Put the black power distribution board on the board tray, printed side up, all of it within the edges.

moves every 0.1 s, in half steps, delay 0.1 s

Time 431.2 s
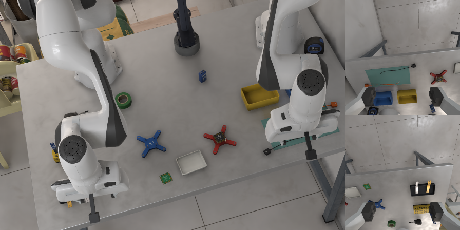C557 R413851408500600500401500485080e396757518 L560850448500600500401500485080e566750556

hold
L491502506
L475506516500498500500
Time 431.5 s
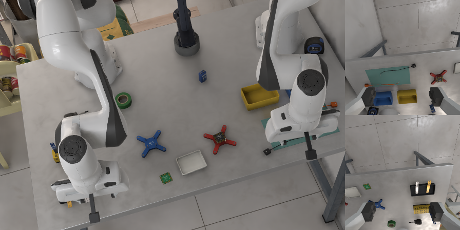C557 R413851408500600500401500485080e396757518 L560851448500600500401500485080e566750556

L452514530500494500500
L433522542500492500472
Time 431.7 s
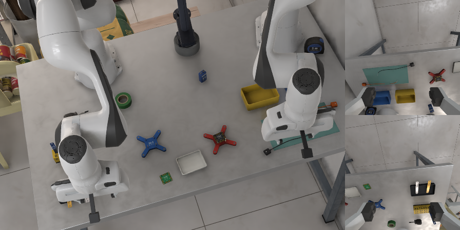C557 R413851408500600500401500485080e396757518 L556851450500600500401500484080e566750557

L419530552500490500500
L414536555500490500500
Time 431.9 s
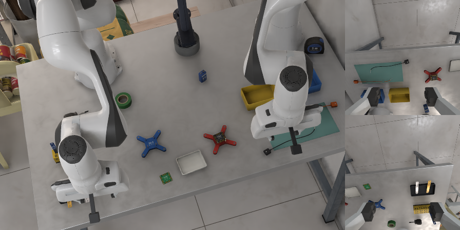C557 R413851407500600500401500485080e396757518 L548854455500600500402500480058e564749559

L410542556500490500500
L412544557500490500500
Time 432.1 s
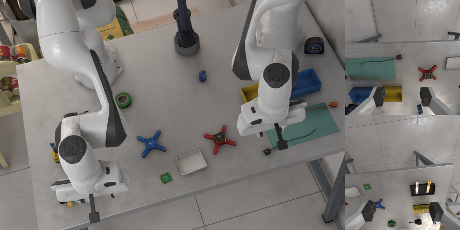C557 R413851407500600500401500485080e396757518 L538859462500600500403500476052e562748561

L412548557500490500500
L416554555500490500500
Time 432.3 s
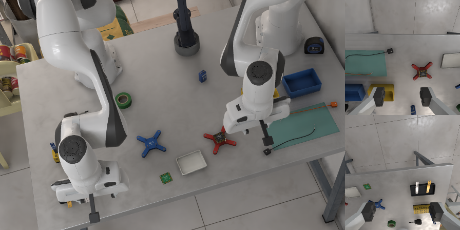C557 R413851407500600500401500485080e396757518 L529864468500600500404500472052e560748562

L417560553500490500500
L421568550500490502500
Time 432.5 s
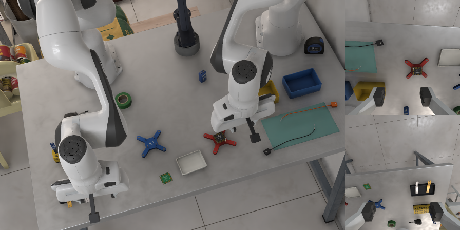C557 R413851408500600500401500485080e396757518 L519870474501600500405500467052e558749561

L431572544500490502500
L442574538500490500500
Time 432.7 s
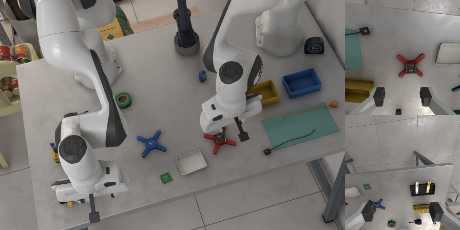C557 R413851407500600500401500485080e396757518 L511878479500600500407500463052e555750558

L460564527500494500500
L477548516500496502500
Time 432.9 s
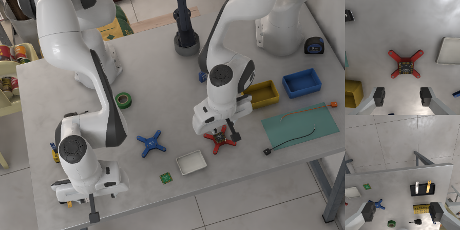C557 R413851407500600500401500485080e396757518 L505886483501600500408501460052e551753553

L489526504
L498510502
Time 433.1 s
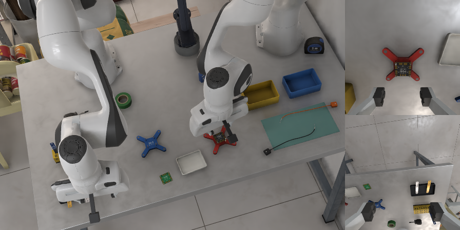C557 R413851407500600500401500485080e396757518 L503890485500600500409500458052e549756550

L500502498500500500500
L500500500
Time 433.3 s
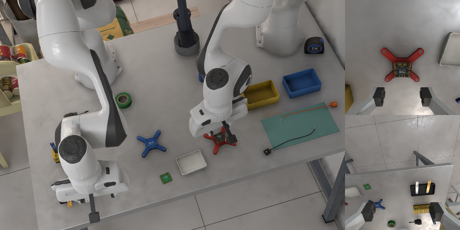C557 R413851407500600500401500485080e396757518 L503891484500600500409500459052e548756549

hold
L502510500
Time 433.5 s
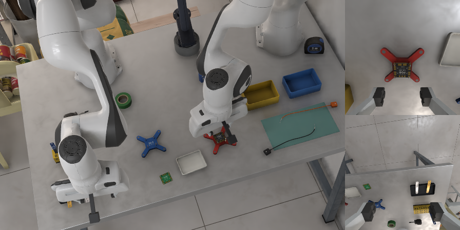C557 R413851407500600500401500485080e396757518 L502891485500600500409500458052e548756549

L502528498
L502540498
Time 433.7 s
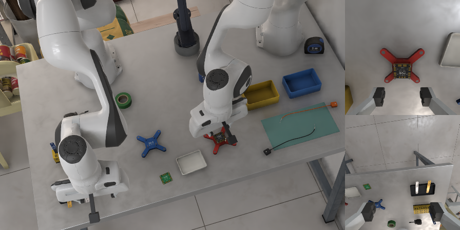C557 R413851407500600500401500485080e396757518 L503893484500600500409500458052e548757549

L500540500
L498534500
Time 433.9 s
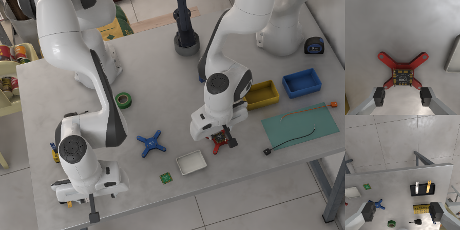C557 R413851407500600500401500485080e396757518 L503897484500600500409500458052e547759546

L500526500
L502518500
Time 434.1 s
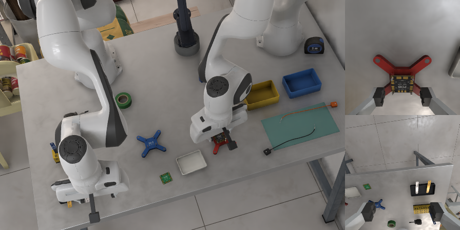C557 R413851407500600500401500485080e396757518 L503901484500600500409500458052e546761543

L500512500
L498506500
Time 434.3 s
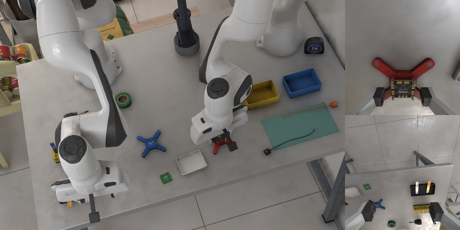C557 R413851407500600500401500485080e396757518 L503903484500600500409500458052e545763542

hold
hold
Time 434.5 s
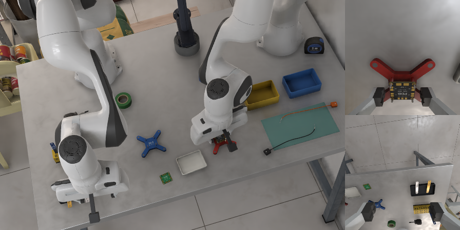C557 R413851407500600500401500485080e396757518 L503903484500600500409500458052e545763541

L500500500500502500472
hold
hold
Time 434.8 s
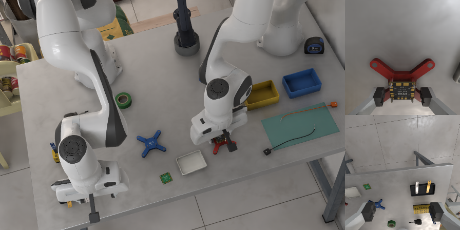C557 R413851407500600500401500485080e396757518 L503903484500600500409500459052e545763541

hold
hold
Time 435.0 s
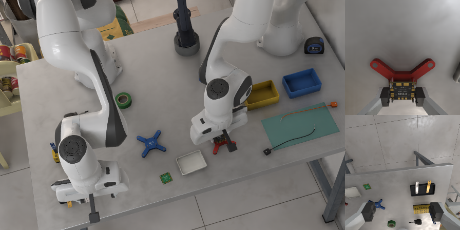C557 R413851407500600500401500485080e396757518 L503903484500600500409500459035e545763541

hold
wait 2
L500488500
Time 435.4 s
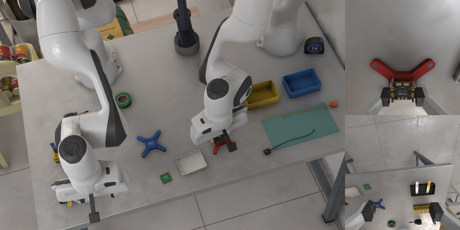C557 R413851407500600500401500485080e396757518 L503903484500600500409500459035e545763541

L498474500
L486458487
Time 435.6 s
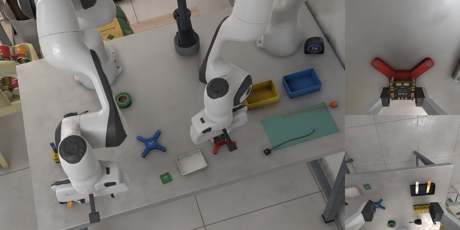C557 R413851407500600500401500485080e396757518 L503901484500600500409500459035e545763542

L470454474500502500500
L446460453500504500500
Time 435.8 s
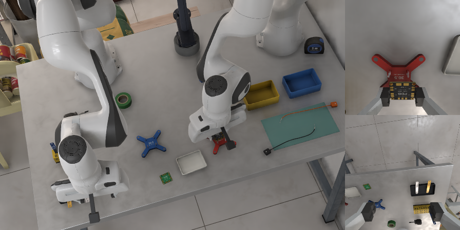C557 R413851407500600500401500485080e396757518 L500896482500600500409500460035e546761544

L426476437502506500500
L419494434500506500500
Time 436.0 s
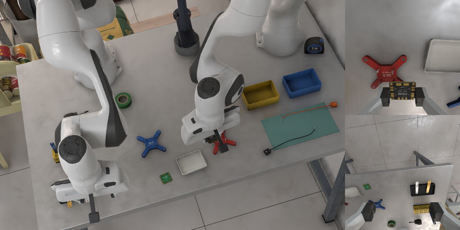C557 R413851407500600500401500485080e396757518 L494893477500600500408500461035e545761544

R500500500 L424508437498504500500
L444516453498504502500
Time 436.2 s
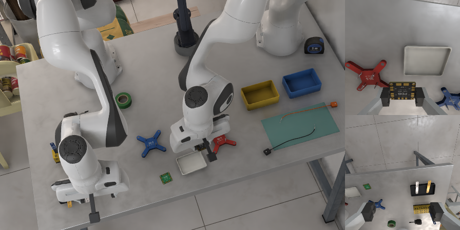C557 R413851408500600500401500485080e396757518 L485892469500600501407501463035e542765540

L465516469
L483510484
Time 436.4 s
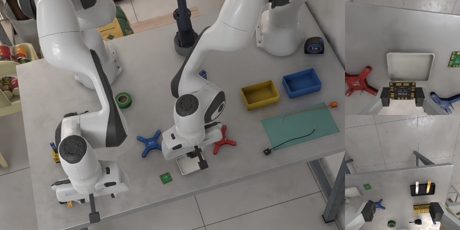C557 R413851407500600500401500485080e396757518 L479894464500600501407500464035e538771536

R500500500
hold
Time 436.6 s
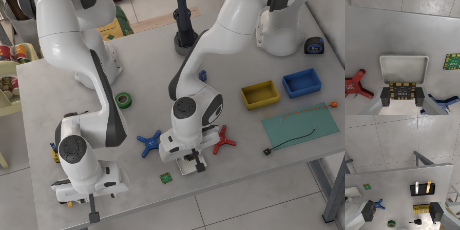C557 R413851407500600500401500485080e396757518 L478895463500600500406500465035e537773535

hold
L498516498
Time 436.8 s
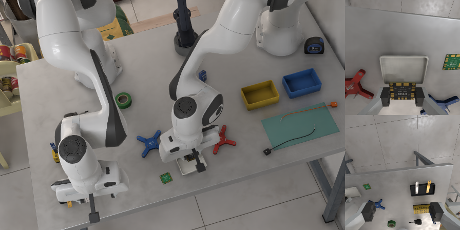C557 R413851407500600500401500485080e396757518 L478895463500600500406500465035e537772535

R500500500 L496532497
L498540500
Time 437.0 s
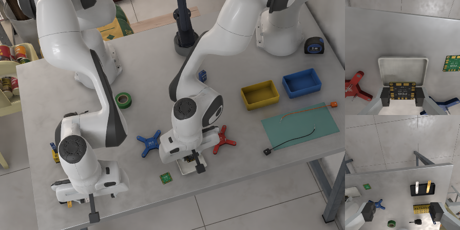C557 R413851407500600500401500485080e396757518 L478897463500600500407500464035e537773535

L496534499
L498528500
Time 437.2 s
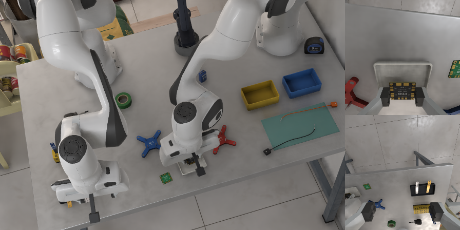C557 R413851408500600500401500485080e396757518 L477901463500600500407500464035e536776533

L500520500
L500512498
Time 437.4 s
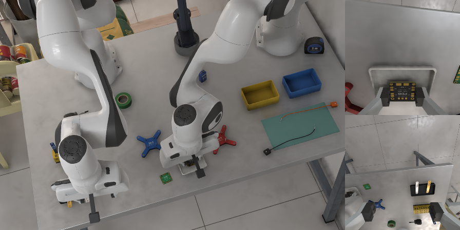C557 R413851407500600500401500485080e396757518 L477905463500600500407500464035e535778532

L500508500
L500506500
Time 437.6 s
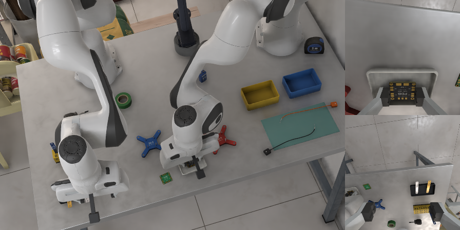C557 R413851407500600500401500485080e396757518 L477906463500600500407500464035e535779531

hold
hold
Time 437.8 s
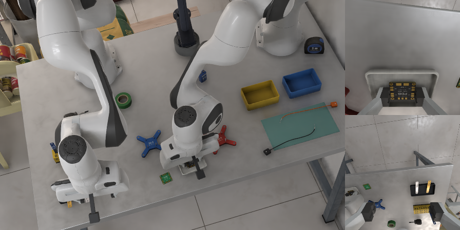C557 R413851407500600500401500485080e396757518 L477906463500600500407500464035e534779531

L502500500500502500510
L502500500500502500507
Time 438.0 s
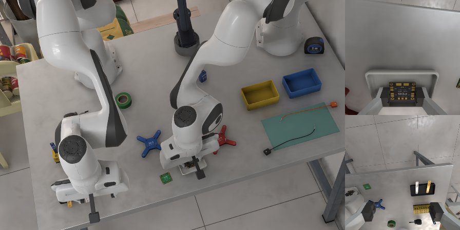C557 R413851407500600500401500485080e396757518 L477906463500600500406500465035e534779531

L500500500
hold
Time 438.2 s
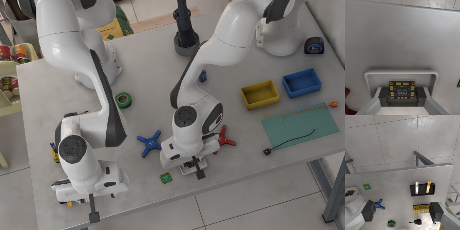C557 R413851407500600500401500485080e396757518 L477906463500600500406500465042e535779531

L500498500
L500486500
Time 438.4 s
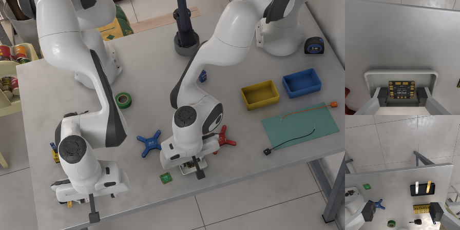C557 R413851407500600500401500485080e396757518 L477906463500600500406500465042e534779531

L500468500
L498444500
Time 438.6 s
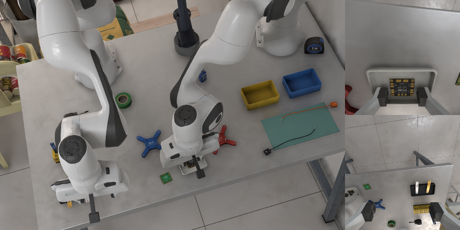C557 R413851407500600500401500485080e396757518 L477904463500600500406500465042e535779531

L500428500500500500538
L500422500
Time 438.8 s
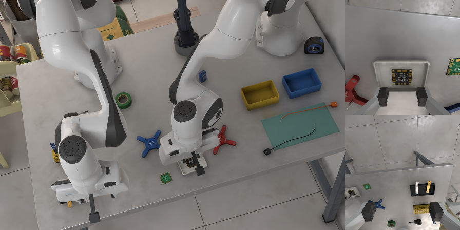C557 R413851407500600500401500485080e396757518 L477897463500600499406499465042e536775533

L500424500
L500440500
